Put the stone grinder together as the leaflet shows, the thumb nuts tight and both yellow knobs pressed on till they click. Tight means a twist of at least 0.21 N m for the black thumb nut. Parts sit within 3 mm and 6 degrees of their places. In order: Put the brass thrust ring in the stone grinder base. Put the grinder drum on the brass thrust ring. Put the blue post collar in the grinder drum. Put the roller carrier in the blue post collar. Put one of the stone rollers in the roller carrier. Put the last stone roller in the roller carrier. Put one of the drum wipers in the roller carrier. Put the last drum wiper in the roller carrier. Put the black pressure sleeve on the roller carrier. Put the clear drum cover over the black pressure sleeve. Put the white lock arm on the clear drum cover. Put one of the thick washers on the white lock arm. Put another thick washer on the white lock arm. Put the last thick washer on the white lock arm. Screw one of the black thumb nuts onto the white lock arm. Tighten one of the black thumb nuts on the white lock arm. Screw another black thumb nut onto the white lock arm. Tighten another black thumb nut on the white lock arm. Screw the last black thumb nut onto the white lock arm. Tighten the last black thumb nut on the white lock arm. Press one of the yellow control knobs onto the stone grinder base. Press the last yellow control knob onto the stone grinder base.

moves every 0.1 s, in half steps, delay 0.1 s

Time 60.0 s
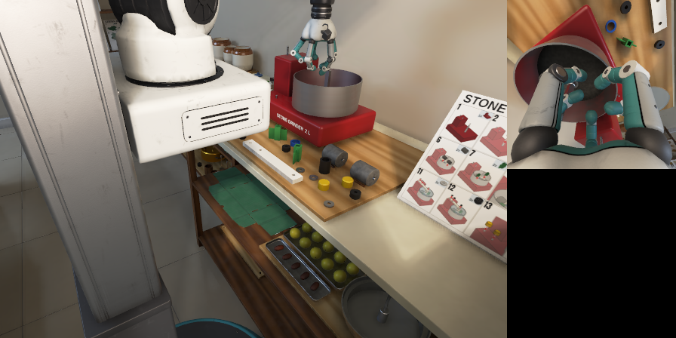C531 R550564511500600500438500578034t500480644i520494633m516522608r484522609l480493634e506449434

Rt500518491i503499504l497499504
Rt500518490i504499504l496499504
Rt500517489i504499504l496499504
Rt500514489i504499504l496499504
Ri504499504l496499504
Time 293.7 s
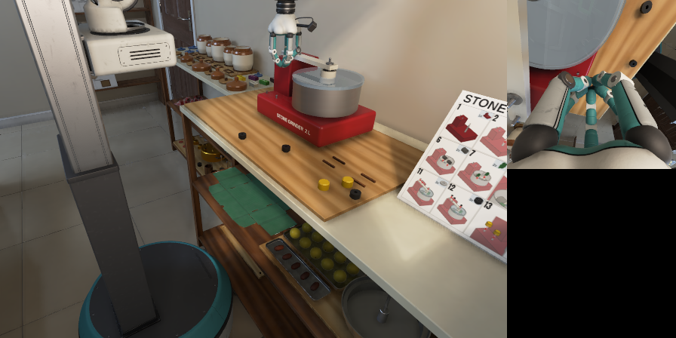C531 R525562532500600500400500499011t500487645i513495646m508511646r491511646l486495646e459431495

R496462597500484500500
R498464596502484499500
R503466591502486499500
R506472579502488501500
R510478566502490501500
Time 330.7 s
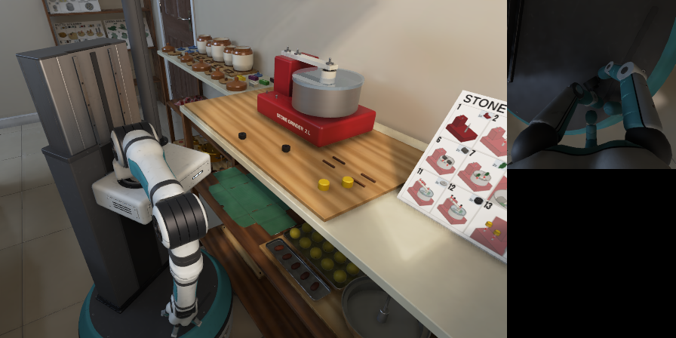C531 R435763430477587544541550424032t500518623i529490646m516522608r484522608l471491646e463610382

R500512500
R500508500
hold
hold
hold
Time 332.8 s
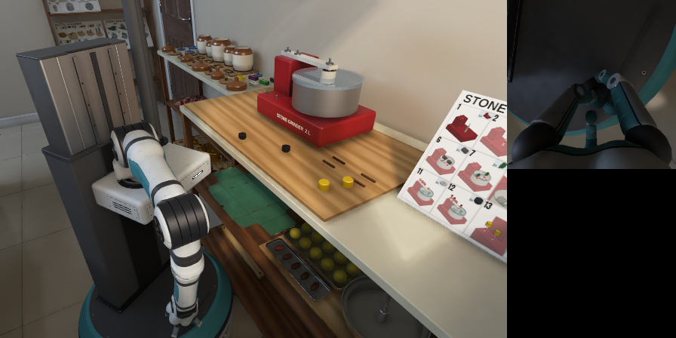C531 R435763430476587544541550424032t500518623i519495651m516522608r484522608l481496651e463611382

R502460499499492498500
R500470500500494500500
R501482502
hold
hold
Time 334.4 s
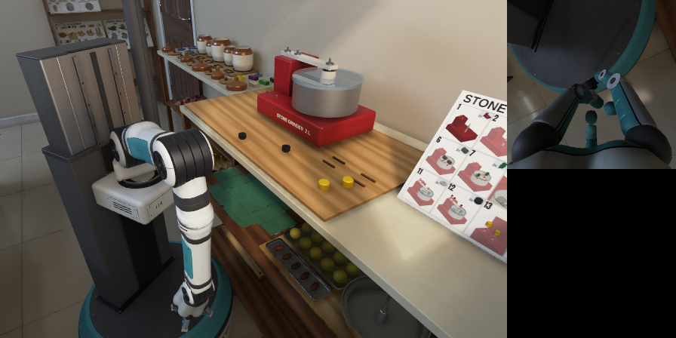C531 R448731415471588538553548430032t500518623i519495651m516522608r484522608l481496651e466574390

R547430437495500497500
R547430439495500495500
R544426442494500493500
R541422445492500494500
R537418448492500494500
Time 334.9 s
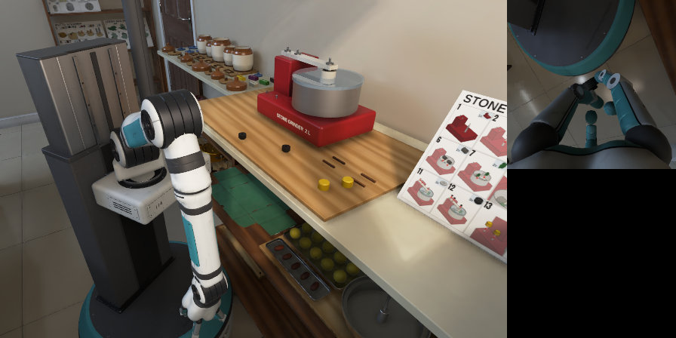C531 R461712398475591534555542428032t500518623i519495651m516522608r484522608l481496651e461557397

R535414453490500494500
R531410456490500493500
R530410460489500491500
R530408460490500493500
R528406461490500493500
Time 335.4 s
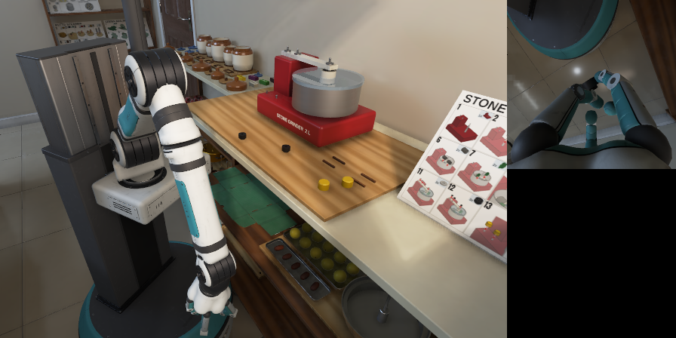C531 R470689385481595525558531424032t500518623i519495651m516522608r484522608l481496651e453540408

R525406464490500493500
R522408469492500492500
R518418476492500494500
R514434482495500495500
R509452487497500497500
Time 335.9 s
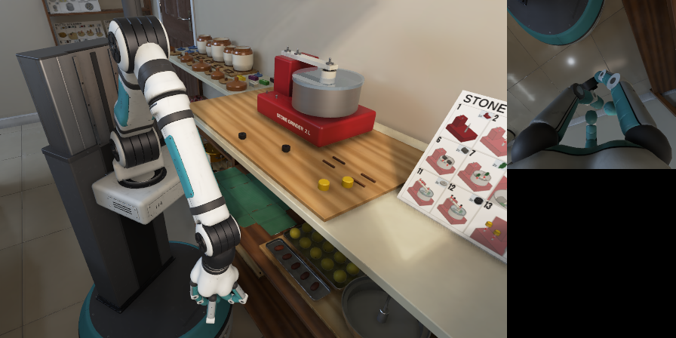C531 R478665376488598516559520422032t500518623i519495651m516522608r484522608l481496651e444528420

R504468491498500499500
R501484496
hold
hold
hold
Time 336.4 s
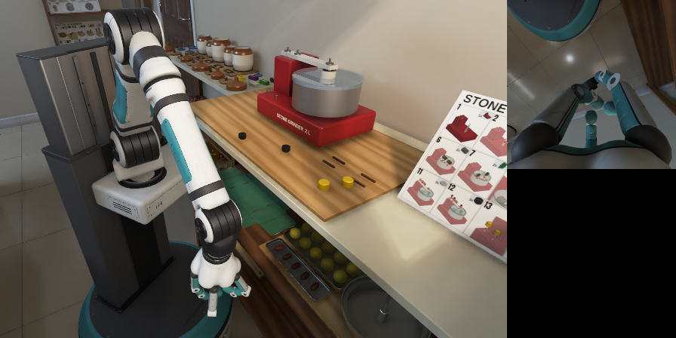C531 R479658374489598514560518422032t500518623i519495651m516522608r484522608l481496651e441526424

hold
R498496501499500498500
R498490501e499490502
R498482501e500482500
R500476500e502476499
R498470501e502472499
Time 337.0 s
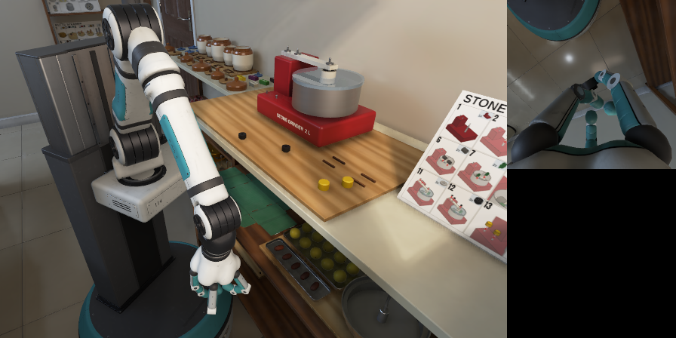C531 R479655374490599514560517422032t500518623i519495651m516522608r484522608l481496651e441524424

R498464501e500464500
R498458501e500460500
R498452501e499456502
R498446501e497454505
R498446501e497454505
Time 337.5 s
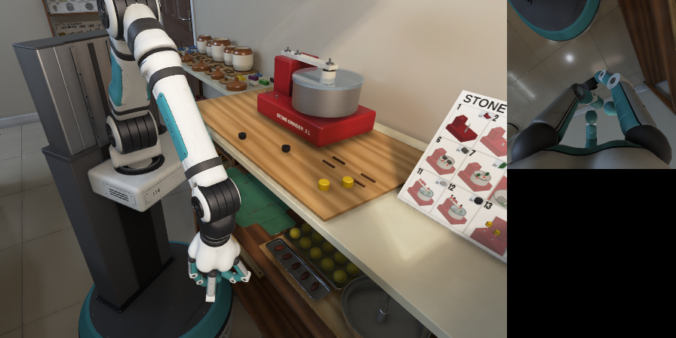C531 R479644374490599514560517422032t500518623i519495651m516522608r484522608l481496651e441514424

R498454501e501458502
R499458502e500460500
R499460502e502460499
R498460501e502460499
R498458501e502460499
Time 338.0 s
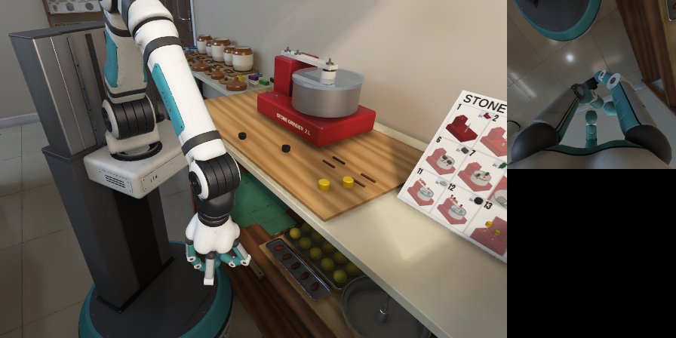C531 R479632374490599514560517422032t500518623i519495651m516522608r484522608l481496651e440502425

R498456501e500458500
R498456501e502458499
R498456501e502458499
R498454501e500458500
R498456501e500458500
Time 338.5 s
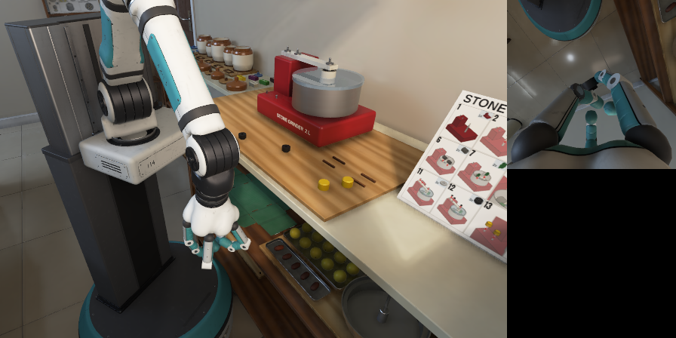C531 R479621374490599514560517422032t500518623i519495651m516522608r484522608l481496651e440491425

R498458501e502460499
R498460501e502460499
R498460501e502460499
R498456501e500458500
R498456501e500458500
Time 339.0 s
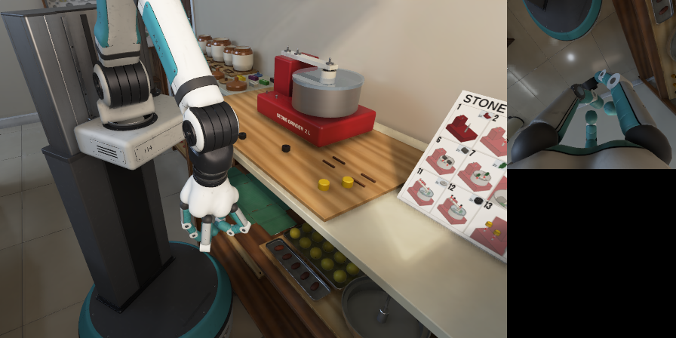C531 R479610374490599514560517422032t500518623i519495651m516522608r484522608l481496651e440480425

R498456501e500458500
R498458501e502460499
R498456501e501458502
R498456501e500458500
R498458501e502458499
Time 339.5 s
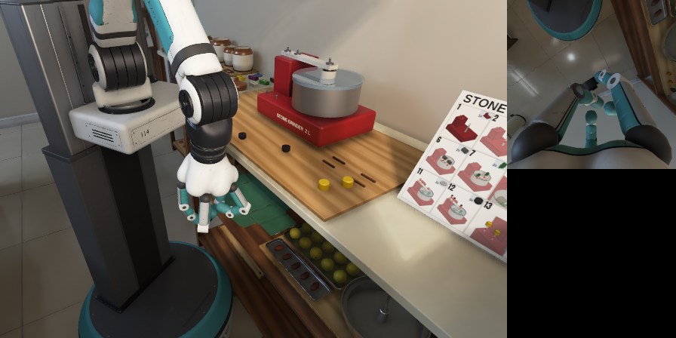C531 R479598374490599514560517422032t500518623i519495651m516522608r484522608l481496651e440468425

R498458501e500458500
R498458501e500460500
R498456501e501460502
R498458501e500460500
R499458502e500460500
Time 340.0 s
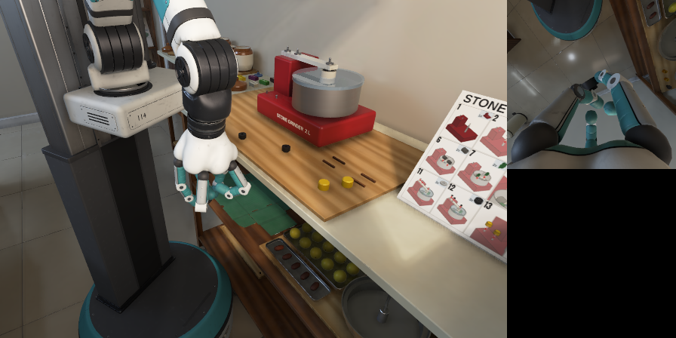C531 R479587374490599514560517422032t500518623i519495651m516522608r484522608l481496651e440457425

R497458503e500460500
R496458501e500460500
R498460501e502460499
R498458501e502460499
R498456501e500458500
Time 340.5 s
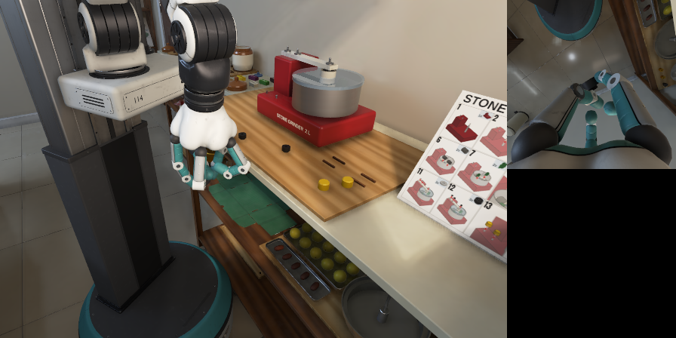C531 R479576374490599514560517422032t500518623i519495651m516522608r484522608l481496651e440446425

R498456501e500458500
R498458501e502458499
R498456501e500458500
R498456501e500458500
R498460501e501460498
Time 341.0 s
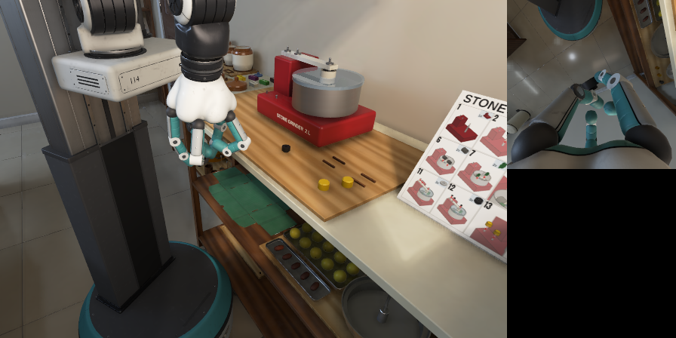C531 R479565374490599514560517422032t500518623i519495651m516522608r484522608l481496651e440435425

R496468501e505462495
R496476501e505470495
R498482501e501480498
R498486501e500490500
hold
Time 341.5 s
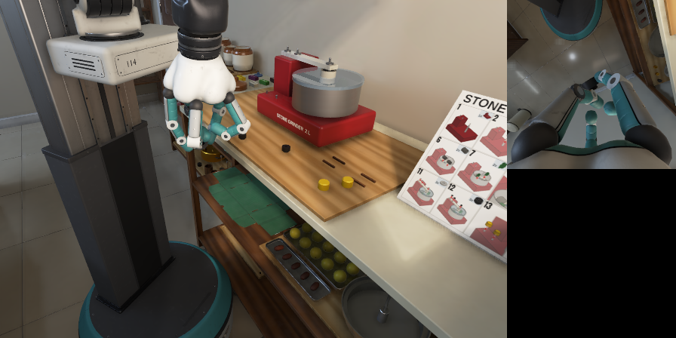C531 R479558374490599514560517422032t500518623i519495651m516522608r484522608l481496651e441426424

hold
R499498504
R507506519501504502500
R519518536503508503500
R533530557505512505500
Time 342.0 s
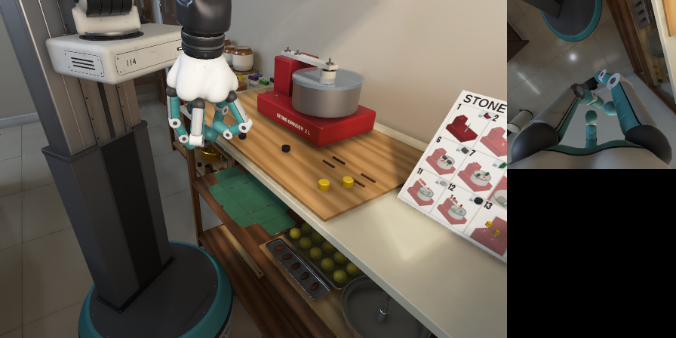C531 R481559376489598515558518421032t500518623i519495651m516522608r484522608l481496651e441426424

R543538573507514504500
R547542585509516504500
R547544586509516504500
R547544586509518504500
R549544584509518504500
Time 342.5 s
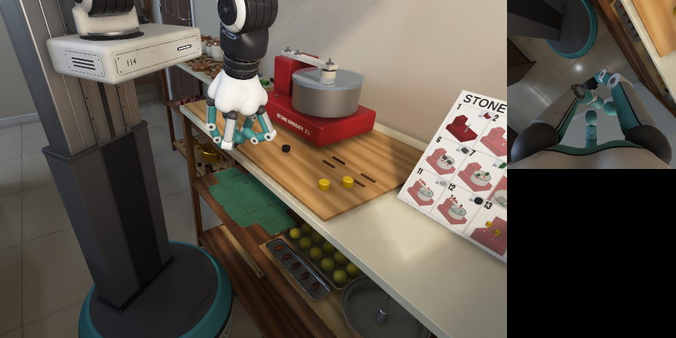C531 R493570397487596523546526415032t500518623i519495651m516522608r484522608l481496651e451430424

R549544584509518504500
R549544584509516502500
R549544586511516501500
R549544586511518501500
R549544584511518501500
